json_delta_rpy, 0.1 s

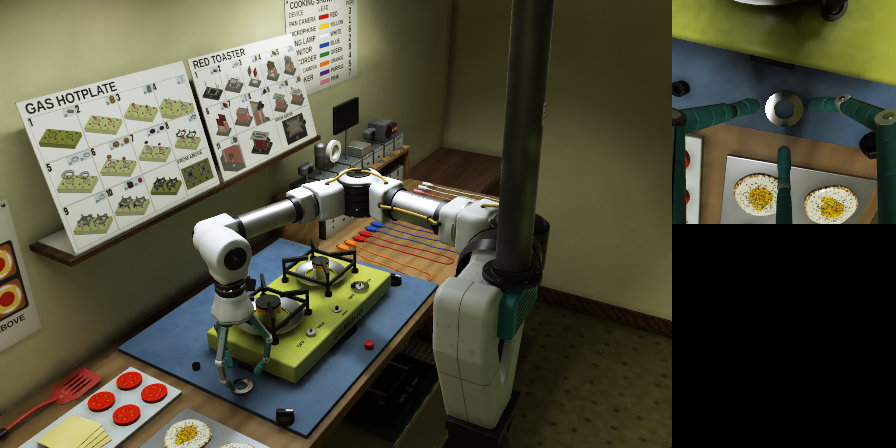R 510 67 58, 0 0 -100, -95 31 0, 60, tips 0 -36 199, 31 18 200, -32 19 199. Base. Camera -216 832 914, 48 -76 -44, -85 -53 -1

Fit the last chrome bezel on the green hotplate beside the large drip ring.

{"arm": {"grip": 0.35}}
